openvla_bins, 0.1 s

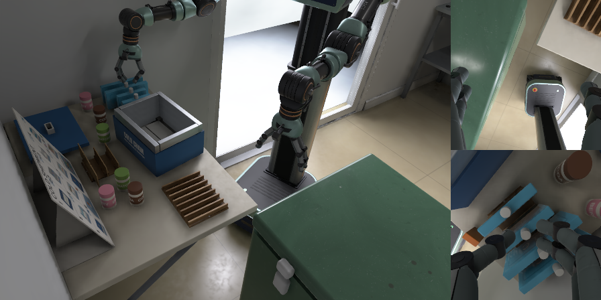R -386 -287 1489, -16 83 53, -99 -15 -7, 24, tips 0 -21 145, 12 20 147, -12 20 146. L 164 14 1092, -7 75 66, -81 -42 40, 126, tips 0 75 145, 12 -74 147, -12 -74 147. Base. Camera 1806, 7 -75 -66

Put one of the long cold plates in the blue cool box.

122 121 138 134 111 116 49 128 128 128 128 128 128 128 128 128 128 128 128 128 128 128 255 128 128 128 128 128 128 128 128 128 128 128 128
